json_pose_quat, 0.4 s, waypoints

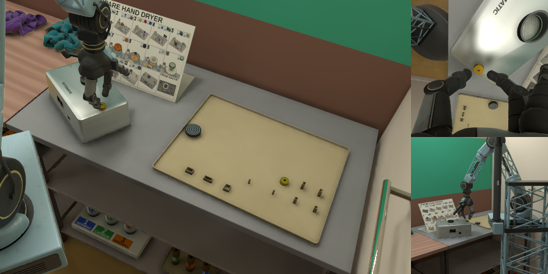R 392 390 1003, 0 0 -100, 67 74 0, 33, tips 0 -29 176, 30 124 157, 0 27 178, -30 125 157. Base. Camera 196 -561 1823, 37 59 -72, 89 -44 9
{"arm": {"position": [0.392, 0.390, 1.003], "rotation": [0.002, 0.360, 0.933, -0.001], "gripper": 0.033, "thumb": [0.000, -0.029, 0.176], "index": [0.030, 0.124, 0.157], "middle": [0.000, 0.027, 0.178], "ring": [-0.030, 0.125, 0.157]}, "base": [0.000, 0.000, 0.000]}

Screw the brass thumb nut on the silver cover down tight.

{"arm": {"position": [0.391, 0.388, 0.983], "rotation": [0.001, 0.344, 0.939, -0.001], "index": [0.030, 0.124, 0.158], "ring": [-0.030, 0.126, 0.156]}}
